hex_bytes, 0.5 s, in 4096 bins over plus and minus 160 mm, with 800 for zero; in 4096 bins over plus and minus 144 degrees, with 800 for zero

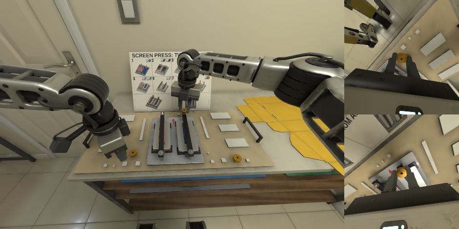R 55 326 403, 0 100 0, 95 0 -31, 25. L -157 323 187, 0 100 0, -54 0 84, 26. Base. Camera 1231, 0 66 75, 100 0 0

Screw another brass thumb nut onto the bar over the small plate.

800800800800800800CEB51B6897488017FA5A0CEB800800800
